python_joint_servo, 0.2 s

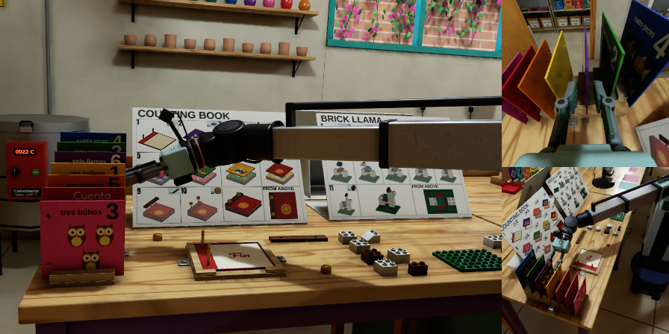R joints 41 85 190 185 66 -43 105, 892 -546 1001, 94 0 -34, 0 -100 0, 26. Torso joints 666. Camera 870 413 1202, -23 -96 -17, -97 23 5
arm.servo_j([0.716, 1.478, 0.190, 0.185, 1.151, -0.742, 1.827])
arm.gripper.move(0.026)
torso.move(0.666)

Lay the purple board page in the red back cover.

arm.servo_j([0.712, 1.476, 0.192, 0.186, 1.152, -0.738, 1.826])
